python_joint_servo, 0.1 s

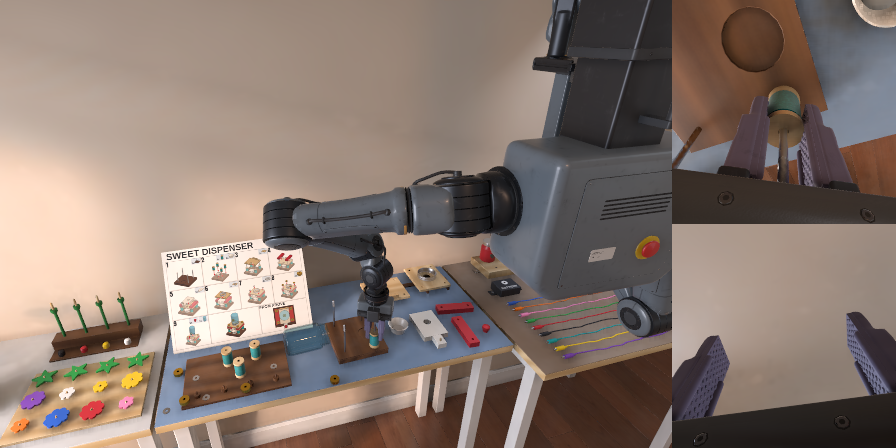R joints -10 6 1 138 -2 -20 -23, 513 -245 472, 95 6 31, 10 87 -49, 94. L joints 70 71 -114 126 -57 -29 -70, 263 328 65, 0 1 -100, -46 -89 -1, 26. Torso joints 507. Base. Camera -555 608 845, 88 -19 -44, -22 -98 -2
right.servo_j([-0.175, 0.102, 0.019, 2.410, -0.035, -0.349, -0.407])
right.gripper.move(0.094)
left.servo_j([1.230, 1.243, -1.984, 2.195, -0.999, -0.503, -1.226])
left.gripper.move(0.026)
torso.move(0.507)
base.move(0.000, 0.000, 0.000)

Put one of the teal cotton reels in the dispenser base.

left.gripper.move(0.044)
